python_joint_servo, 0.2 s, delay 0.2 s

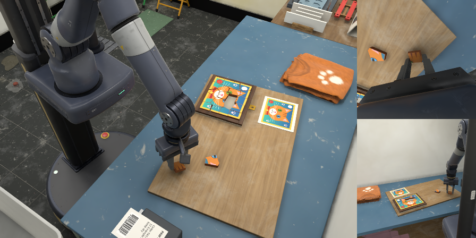R joints -1 48 91 0 41 18, 512 8 44, 1 0 -100, -30 -95 0, 32. Torso joints 536. Base. Camera 844 -360 798, -44 49 -75, 75 67 0
arm.servo_j([-0.017, 0.831, 1.582, 0.000, 0.723, 0.322])
arm.gripper.move(0.032)
torso.move(0.536)
base.move(0.000, 0.000, 0.000)

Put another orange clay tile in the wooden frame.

arm.servo_j([-0.150, 0.781, 1.591, -0.002, 0.766, 0.328])
arm.gripper.move(0.028)
